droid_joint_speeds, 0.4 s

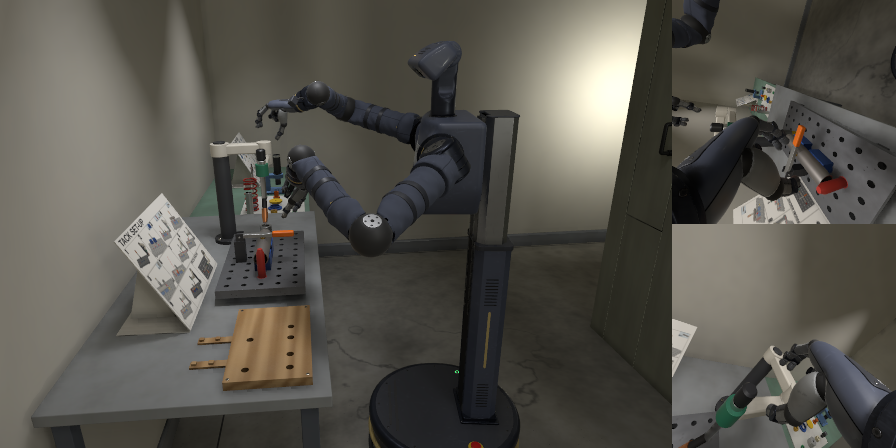R joints 103 31 -77 108 38 -108 82, 598 -144 1241, 44 -19 -87, 81 -34 48, 61, tips 15 9 124, 24 85 125, 6 85 126, -10 41 66, -21 39 59. L joints 59 53 -47 118 90 -68 -56, 493 134 1054, 49 -10 -87, 20 98 0, 50, tips 15 -14 124, 23 -79 126, 6 -79 125, -10 -40 66, -21 -39 59. Torso joints 708. Base. Camera 247 1463 1495, 8 -94 -34, -100 -7 -3

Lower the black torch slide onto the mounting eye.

[0.00, 0.11, 0.07, 0.06, 0.03, 0.08, -0.10, 0.36, 0.000, 0.000, 0.000, 0.000, 0.000, 0.000, 0.000, 0.000, 0.000, 0.000, 0.000, 0.000, 0.000, 0.000, 0.000, 0.00, 0.00, 0.00, 0.01, 0.00, 0.00, 0.01, 0.47, 0.000, 0.000, 0.000, 0.000, 0.000, 0.000, 0.000, 0.000, 0.000, 0.000, 0.000, 0.000, 0.000, 0.000, 0.000, -0.001, 0.000, 0.000, 0.000]
